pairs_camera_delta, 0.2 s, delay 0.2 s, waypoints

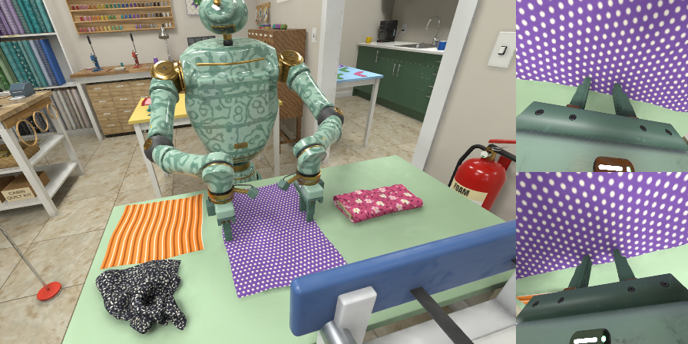R -90 172 743, 5 86 51, 24 49 -84, 40. L 151 127 794, 6 86 51, -24 -48 84, 40. Base. Camera 1338, -5 -86 -51

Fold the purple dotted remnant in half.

R: position x=-1 y=+2 z=+1 rotation rx=-0.1 ry=+0.0 rz=+0.0 | L: position x=+1 y=+2 z=+3 rotation rx=-0.3 ry=+0.0 rz=-0.1 | base forward=+0 left=+0 turn_left=+0.0
